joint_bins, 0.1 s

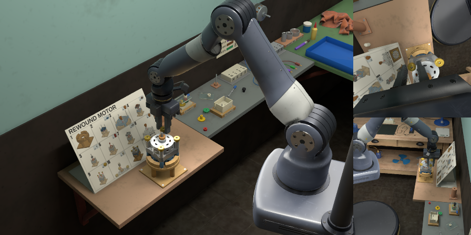R joints 13 48 83 0 49 -82, 533 -107 158, 0 1 -100, -93 37 0, 27. Torso joints 496. Base. Camera 54 1064 1189, 27 -74 -62, -94 -34 -1

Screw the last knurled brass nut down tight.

128 128 128 128 128 107 62 128 128 128 128
